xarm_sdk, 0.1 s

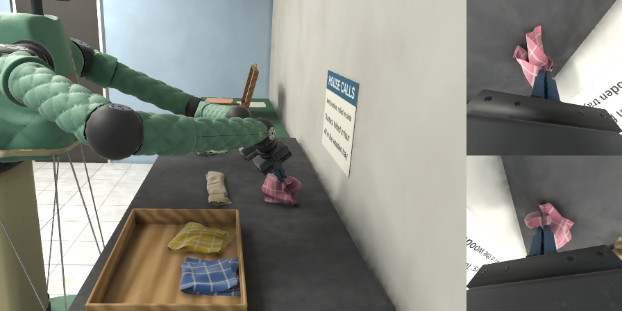R 883 -157 962, 39 41 -82, -79 -30 -53, 3. L 854 -81 964, 56 -5 -82, 80 30 53, 3. Base. Camera 720 -1458 1431, 0 96 -29, 100 0 2
right.set_servo_cartesian([882.8, -157.1, 962.1, -147.4, 12.0, -61.7])
right.set_gripper_position(22)
left.set_servo_cartesian([854.1, -80.5, 964.4, 147.4, 11.9, 103.1])
left.set_gripper_position(23)
base.move(0.0, 0.0, 0.0)

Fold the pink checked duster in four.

right.set_servo_cartesian([885.2, -151.3, 985.1, -147.9, 11.9, -62.3])
right.set_gripper_position(30)
left.set_servo_cartesian([857.9, -74.4, 986.5, 147.9, 12.1, 102.7])
left.set_gripper_position(31)
base.move(0.0, -0.1, 0.0)
